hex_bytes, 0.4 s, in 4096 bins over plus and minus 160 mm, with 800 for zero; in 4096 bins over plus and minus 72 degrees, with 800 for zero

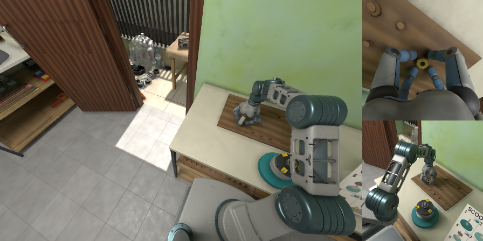R 381 712 487, 0 100 0, -78 0 63, 44, tips 0 -32 157, 31 0 157, 0 31 157, -31 0 157. Base. Camera 1542, 0 83 56, 100 0 0

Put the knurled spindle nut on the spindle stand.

800800800800800800CA180084C8017A68008018007B87FF852800804800800800
